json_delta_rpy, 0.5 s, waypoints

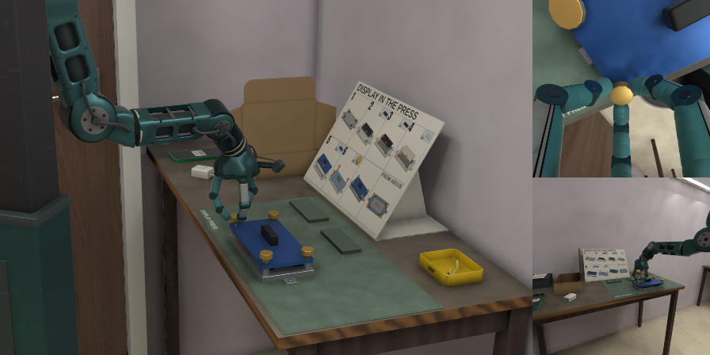R 378 -263 63, 0 1 -100, -92 40 0, 23, tips 0 -20 152, 17 10 152, -17 10 153. Base. Camera -1162 -755 731, 91 25 -34, 27 -96 2

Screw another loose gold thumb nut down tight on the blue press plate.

{"arm": {"position": {"x": -0.2, "y": 0.4, "z": 0.4}, "rotation": {"roll": -0.1, "pitch": 0.0, "yaw": 59.2}, "grip": 0.20, "thumb": {"thumb_x": 0.0, "thumb_y": -3.1, "thumb_z": 0.0}, "index": {"index_x": 1.9, "index_y": 1.3, "index_z": -0.7}, "middle": {"middle_x": -2.8, "middle_y": 1.5, "middle_z": -1.1}}}
